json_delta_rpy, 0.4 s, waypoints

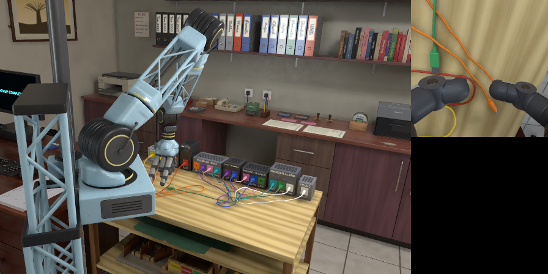R 340 427 905, -4 -7 -100, -59 -80 8, 20, tips 0 -23 158, 30 124 158, 0 21 160, -30 123 159. Base. Camera -5 -985 1565, 33 89 -31, 94 -34 4

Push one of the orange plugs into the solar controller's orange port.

{"arm": {"position": {"x": -104.3, "y": 33.4, "z": -29.8}, "rotation": {"roll": -0.1, "pitch": 0.2, "yaw": 20.8}, "thumb": {"thumb_x": 0.0, "thumb_y": -0.4, "thumb_z": -0.1}, "index": {"index_x": 0.0, "index_y": 0.8, "index_z": -0.7}, "middle": {"middle_x": 0.0, "middle_y": -0.6, "middle_z": -0.1}, "ring": {"ring_x": 0.0, "ring_y": 2.7, "ring_z": -2.6}}}
